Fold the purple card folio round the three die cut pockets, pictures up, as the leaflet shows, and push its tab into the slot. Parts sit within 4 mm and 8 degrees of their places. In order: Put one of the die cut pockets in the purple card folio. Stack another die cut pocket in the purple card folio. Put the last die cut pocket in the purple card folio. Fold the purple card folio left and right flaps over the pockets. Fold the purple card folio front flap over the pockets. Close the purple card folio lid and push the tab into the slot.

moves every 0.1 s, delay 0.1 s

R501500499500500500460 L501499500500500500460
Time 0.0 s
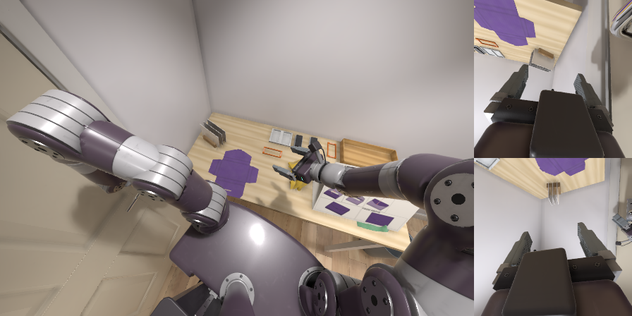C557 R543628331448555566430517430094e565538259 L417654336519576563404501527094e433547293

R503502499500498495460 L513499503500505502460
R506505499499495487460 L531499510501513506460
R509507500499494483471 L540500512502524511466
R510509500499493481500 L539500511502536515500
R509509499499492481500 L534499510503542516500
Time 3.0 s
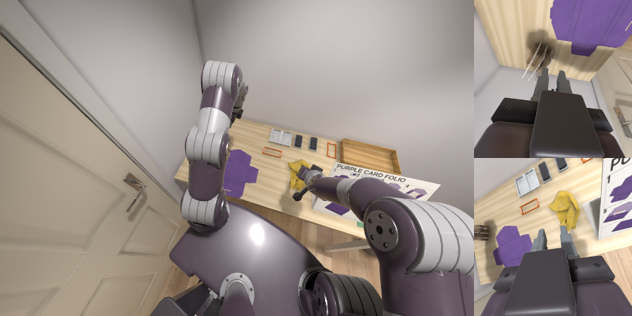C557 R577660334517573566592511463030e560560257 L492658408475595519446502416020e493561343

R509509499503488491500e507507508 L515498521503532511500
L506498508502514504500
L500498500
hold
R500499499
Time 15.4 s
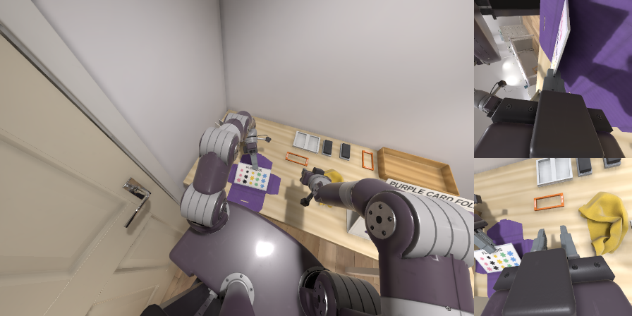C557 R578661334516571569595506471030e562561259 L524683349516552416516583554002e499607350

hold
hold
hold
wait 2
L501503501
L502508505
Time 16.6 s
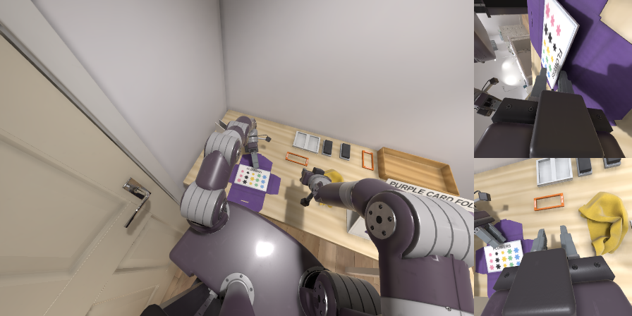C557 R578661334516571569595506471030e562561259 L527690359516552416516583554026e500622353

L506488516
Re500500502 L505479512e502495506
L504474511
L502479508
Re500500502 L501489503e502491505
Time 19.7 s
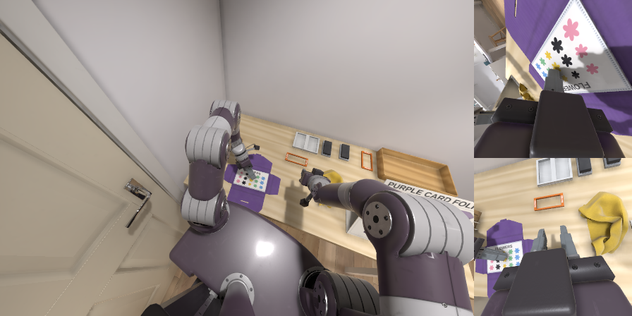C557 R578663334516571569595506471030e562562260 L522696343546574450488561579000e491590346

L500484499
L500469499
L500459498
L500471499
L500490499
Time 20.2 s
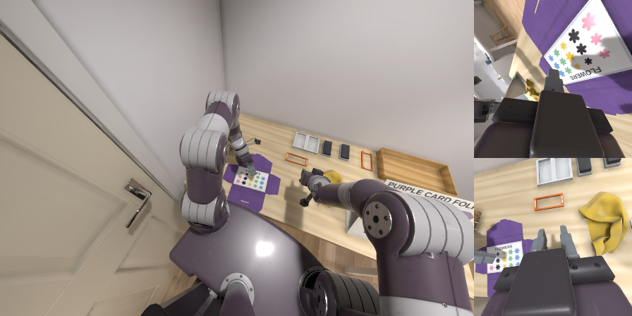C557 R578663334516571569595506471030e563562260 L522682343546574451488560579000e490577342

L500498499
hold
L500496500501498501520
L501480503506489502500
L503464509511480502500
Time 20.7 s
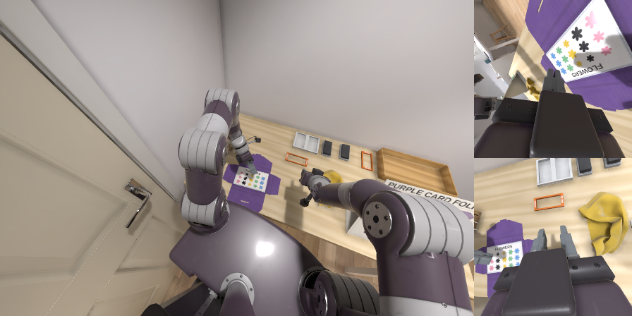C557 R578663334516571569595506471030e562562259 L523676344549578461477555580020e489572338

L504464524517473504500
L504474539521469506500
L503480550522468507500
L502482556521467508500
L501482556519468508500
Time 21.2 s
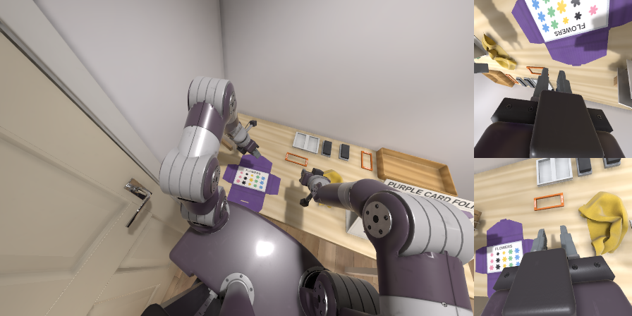C557 R578663334516571569595506471030e563562260 L524664366546587517431523569020e488556319

L499481556517468508500
L496480554514467507500
L491480552510465506500
L480481546506462505500
L468484538503459504500
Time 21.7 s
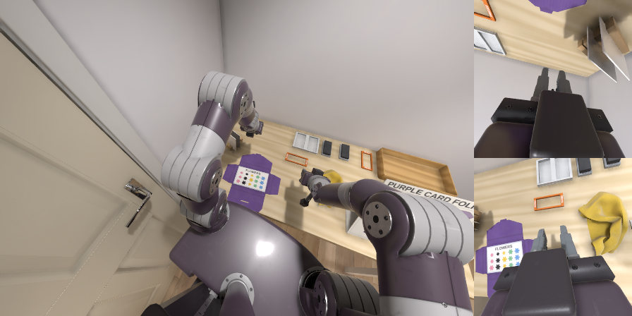C557 R578663334517571569595506471030e562562260 L518653395510584554401503514020e495552322

L459488526499459502500
L454492517495458500500
L455497511492460497500
L460502508490462495500
L472513508491472496500
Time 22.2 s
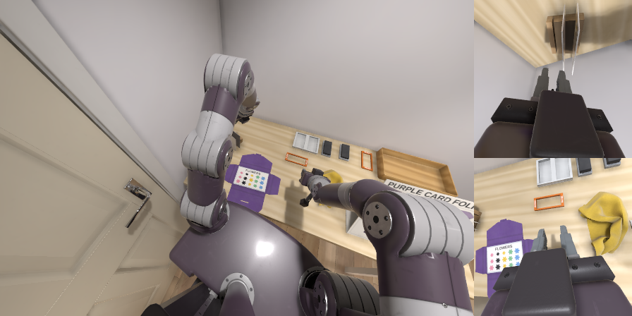C557 R578663334516571569595506471030e562562260 L495651404476590536419502441020e494552334

L484521508494484497500
L492515505497493499500
L498504501499498500500
hold
hold
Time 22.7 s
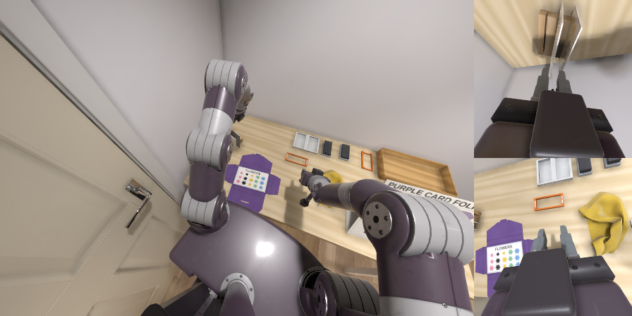C557 R578663334516571569595506471030e562562259 L490657406474593526429500429020e493558340

L497514502501500500500
L494528505
L493530507501500500500
L494524506
L495519504
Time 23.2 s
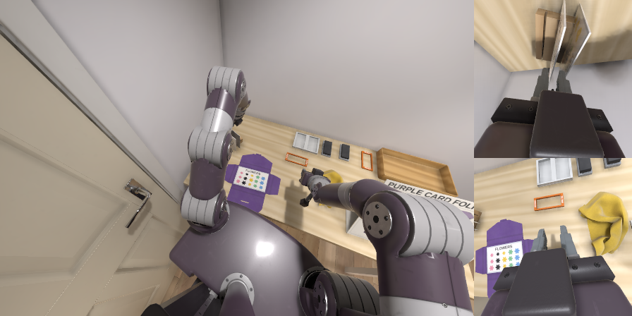C557 R578663334516571569595506471030e563562259 L488669408474593526429500429020e493566346

L496514503
L498507501
hold
hold
hold
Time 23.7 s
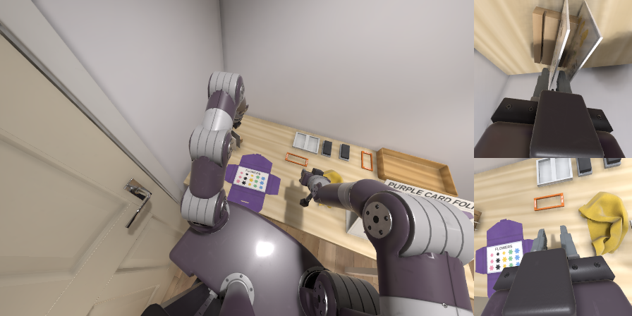C557 R578663334516571569595506471030e562562259 L487673410474593527429501429020e492569348

L500499499500500501480
hold
hold
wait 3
L500495499
L500489499
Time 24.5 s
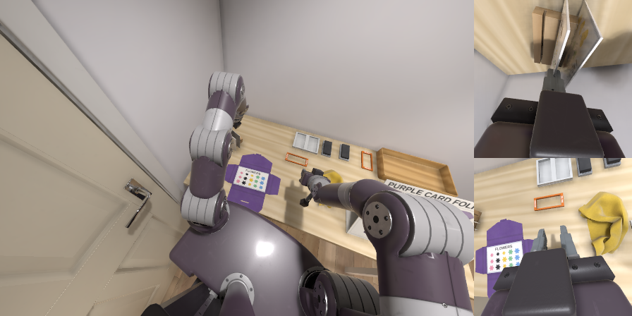C557 R578663334516571569595506471030e562562259 L487673410473592527429500429002e493569348

L500481499501500499500
L501473498
L504470499503499497500
L508471499508499492500
L511474499511500488500
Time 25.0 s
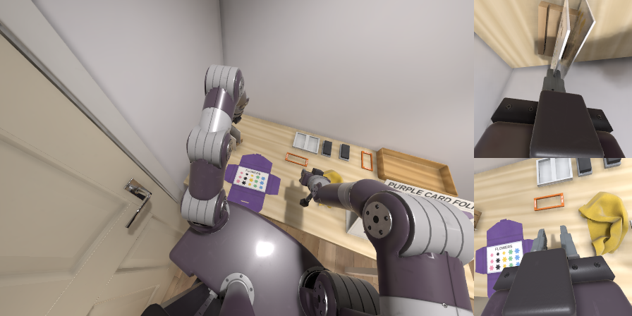C557 R578663334516571569595506471030e562562259 L488660410479592533430509429002e491559341

L512476500512500487500
L512478500512500487500
L512478500512500488500
L510483499509500491500
L505491498505500495500
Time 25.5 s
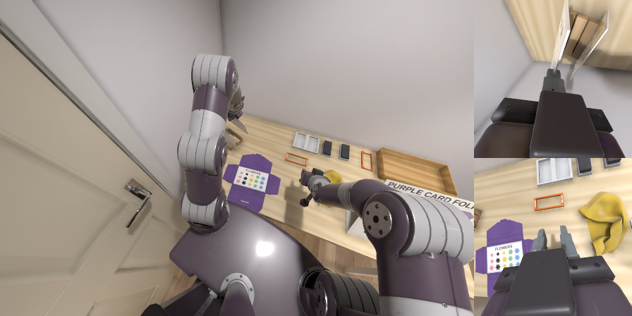C557 R578663334516571569595506471030e563562260 L494649411497586552435538434002e487550331

hold
hold
hold
L509498498506509498500
L519497496511517496500
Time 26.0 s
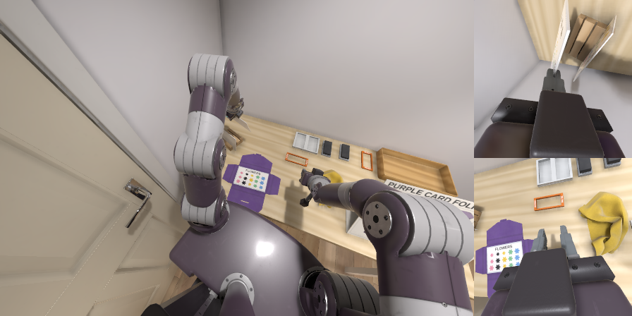C557 R578663334516571569595506471030e563562259 L495648411501584555435542437002e486551329

L523497493513519496500
L530497491514524495500
L540496488515532493500
L547497485514538492500
L548499480512540492500
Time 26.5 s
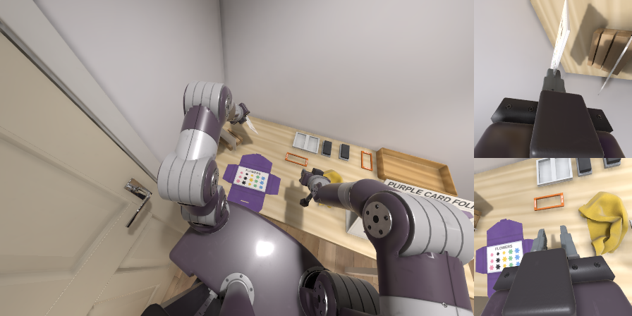C557 R578663334516571569595506471030e563562260 L515646406543564564421561493002e484560321

L544502472509541491500
L538507463505542491500
L528512455501543491500
L514517450497542493500
L503520448494542495500
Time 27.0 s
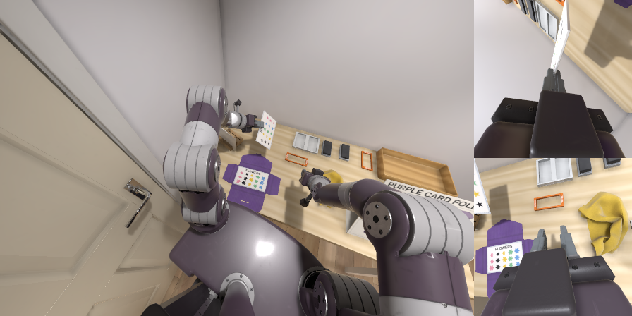C557 R578663334516571569595506471030e563562260 L533652386585551515449569551002e481569333

L495520449493542497500
L491520450493543500500
L489520453493542503500
L489519457493542506500
L488518460494542508500
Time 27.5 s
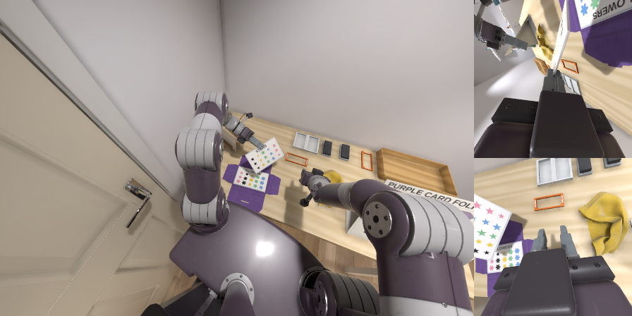C557 R578663334517571569595506471030e563562260 L529663360567549444496577563002e485584346

L487520467494540511500
Re500500499 L487524475495540513500e537529512
L490527484497532511500
L495529492499516506500
L498523497501505502500
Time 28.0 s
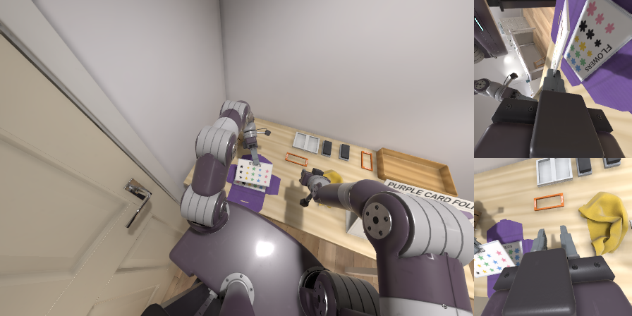C557 R578663334516571569595506471030e562562259 L523675349515551415516583553002e500600351

L499510498
hold
hold
hold
L499504501500499499500
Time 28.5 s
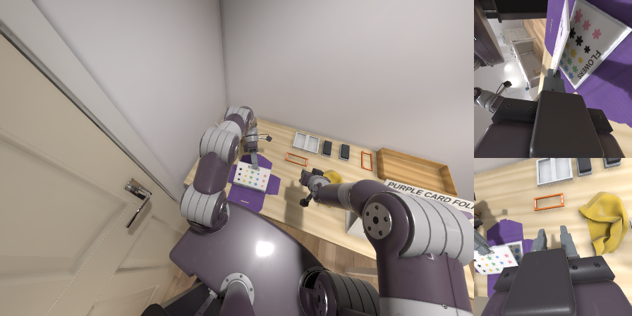C557 R578663334516571569595506471030e562562259 L523680349513552416516583553002e501602352

L498508501
L499509500500499500500
L500507499
L500504499
hold
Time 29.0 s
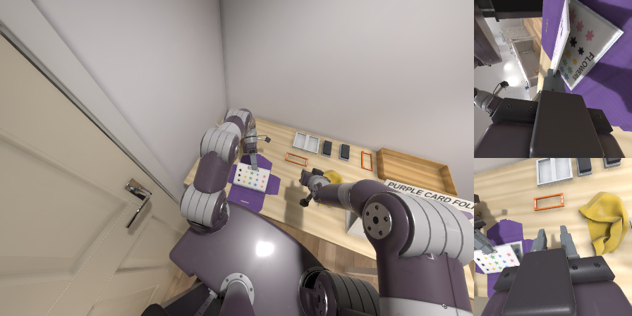C557 R578663334516571569595506471030e562562259 L523684349515551416516583553002e500605352

hold
hold
L500499499500500500524
hold
hold
hold
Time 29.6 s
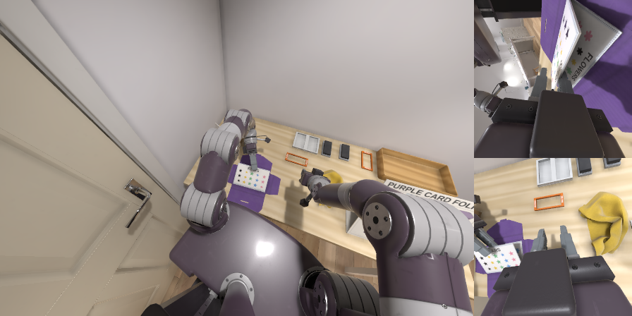C557 R578663334516571569595506471030e562562259 L523684349515551416516583553026e500606352

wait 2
L501502501
L502507505
L503513508
L504517511
L505515514
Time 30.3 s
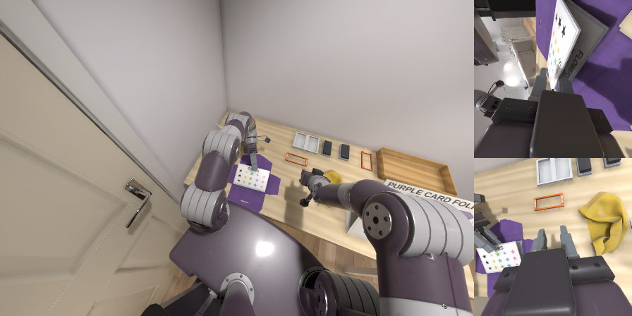C557 R578663334516571569595506471030e562562259 L524690354515551415516583553026e501614354

L506508518
L507498519
L506488516
L504479512
L504474510
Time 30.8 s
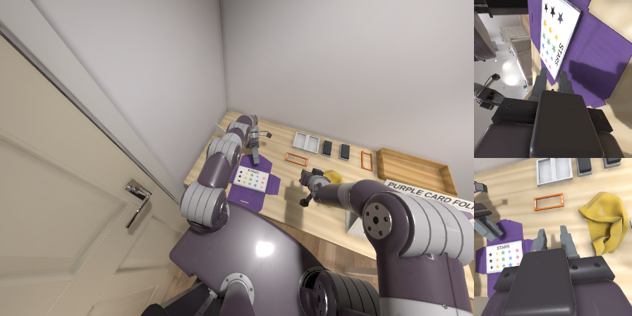C557 R578663334516571569595506471030e562562259 L527685364515552416516583554026e501622355

L503478507
L501489503
hold
hold
L503483500501488495494
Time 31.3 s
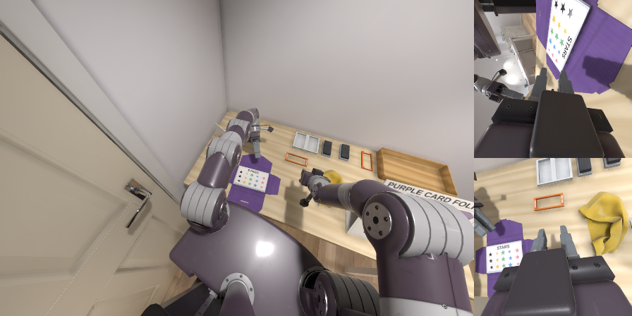C557 R578663334516571569595506471030e562562259 L528681365515552416516583553026e501620356

L507467502501475491500
L506464506504466491500
L506470514507460492500
L504476522509458496500
L502478528512457499500
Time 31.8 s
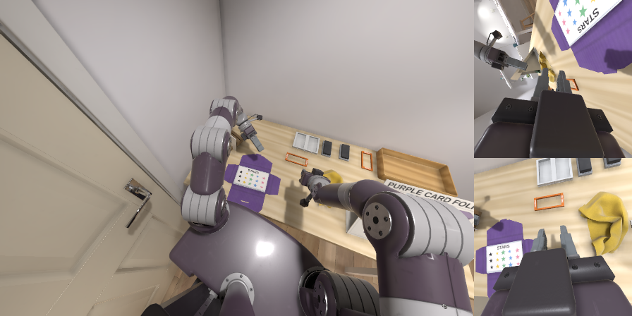C557 R578663334516571569595506471030e563562259 L532665374572554456484575565020e486589351

L499480531514459503500
L496480534514459508500
L490481533514460511500
L483481532514461514500
L473483529511461517500
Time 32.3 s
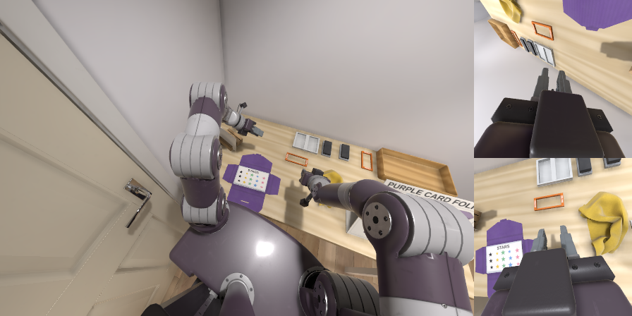C557 R578663334516571569595506471030e563562259 L527655391570568523432553551020e482565332

L465485523507461518500
L459489516503461519500
L455492510499461519500
L456494506496463516500
L459495504494465514500
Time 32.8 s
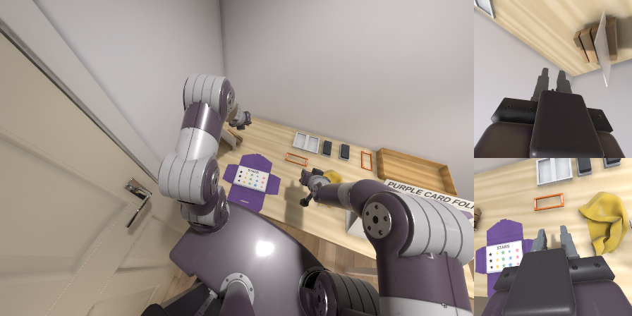C557 R578663334516571569595506471030e563562260 L502650399509582556404522483020e487552321

L460498502490465512500
L460502500486463509500e508498524
L466511499484466506500
L478519500486475502500
L488518502492485501500
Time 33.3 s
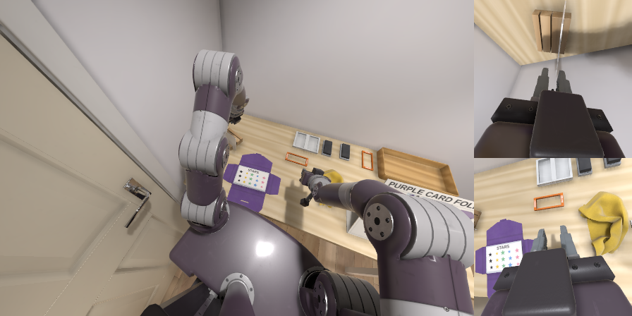C557 R578662334516571569595506471030e562562259 L486653400476592530426502433020e490551334

L495510502
L499501500500499500500
hold
hold
L497514502
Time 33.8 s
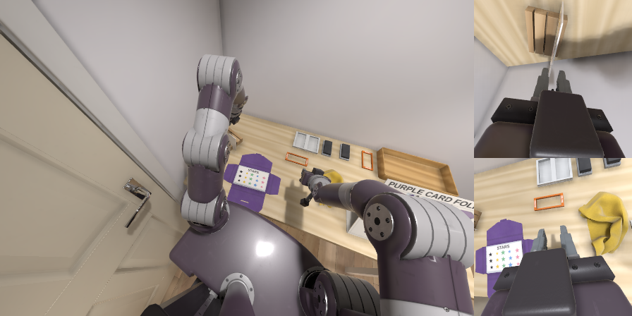C557 R578662334516571569595506471030e562562259 L485657401474593527429500429020e490554337

L495528505
L494530506500499501500
L494524506
L495519504501500500500
L496514503
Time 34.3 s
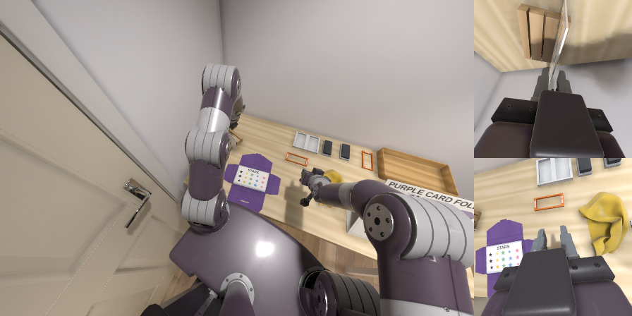C557 R578662334516571569595506471030e562562259 L482670403473593526430500429020e490564344

L497507501
hold
hold
hold
L501499498500500500480
hold
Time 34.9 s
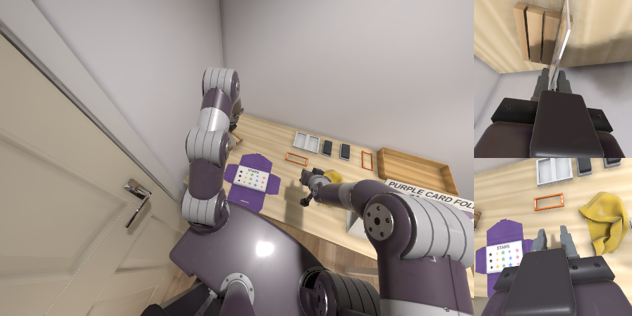C557 R578662334516571569595506471030e562562259 L481672404473593526430500429020e490565346

L500499499
hold
hold
hold
L500496499
L500489499
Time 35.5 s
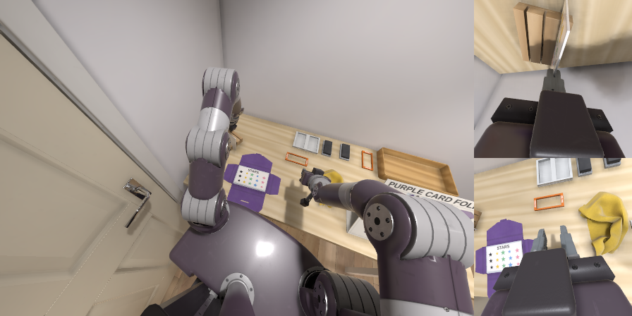C557 R578662334516571569595506471030e562562259 L481672404473593526430500429002e489565345

L500481499
L501474499501500499500
L504472499504500496500
L509473499509500491500
L511477499511500489500
